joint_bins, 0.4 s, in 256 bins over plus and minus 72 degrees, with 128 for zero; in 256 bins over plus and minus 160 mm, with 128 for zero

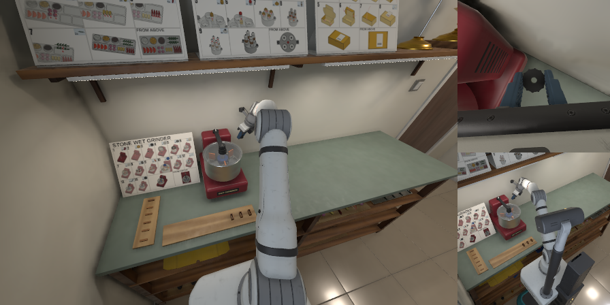R joints 19 47 65 26 53 -63, 785 -172 196, 39 23 -89, 51 -86 0, 30. Torso joints 548. Base. Camera 6 127 731, 75 -21 -63, -27 -96 0

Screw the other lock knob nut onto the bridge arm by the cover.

124 114 132 130 148 106 44 128 128 128 128
